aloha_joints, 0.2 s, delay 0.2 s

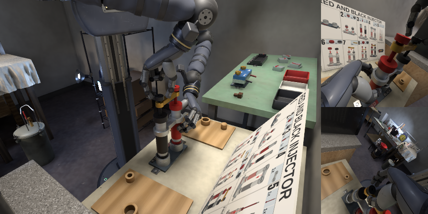R joints 87 2 -106 71 105 -108 -159, 462 -31 262, 0 0 -100, -65 -76 0, 32, tips 15 23 124, 24 70 126, 6 70 125, -10 40 66, -21 39 60. L joints 8 41 -56 102 -8 -13 108, 426 48 106, 7 -82 -57, -100 -9 0, 30, tips 15 -26 124, 24 -70 125, 5 -71 125, -10 -43 56, -22 -42 51. Torso joints 848. Base. Camera 883 -253 475, -78 41 -47, 49 87 -6
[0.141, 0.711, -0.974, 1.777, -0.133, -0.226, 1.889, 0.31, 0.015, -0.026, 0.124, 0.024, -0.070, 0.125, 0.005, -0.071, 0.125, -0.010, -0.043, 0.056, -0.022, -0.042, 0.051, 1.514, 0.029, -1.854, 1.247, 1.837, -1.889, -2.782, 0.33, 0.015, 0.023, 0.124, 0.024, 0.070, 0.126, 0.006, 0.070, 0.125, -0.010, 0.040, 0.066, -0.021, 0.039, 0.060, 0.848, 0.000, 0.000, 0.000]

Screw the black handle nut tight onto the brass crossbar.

[0.140, 0.710, -0.975, 1.770, -0.133, -0.223, 1.889, 0.15, 0.016, -0.060, 0.110, 0.022, -0.051, 0.119, 0.005, -0.053, 0.119, -0.010, -0.043, 0.056, -0.022, -0.042, 0.051, 1.514, 0.028, -1.857, 1.249, 1.827, -1.886, -2.792, 0.32, 0.014, 0.023, 0.124, 0.024, 0.067, 0.126, 0.006, 0.068, 0.125, -0.010, 0.040, 0.066, -0.021, 0.039, 0.060, 0.847, 0.000, 0.000, 0.000]
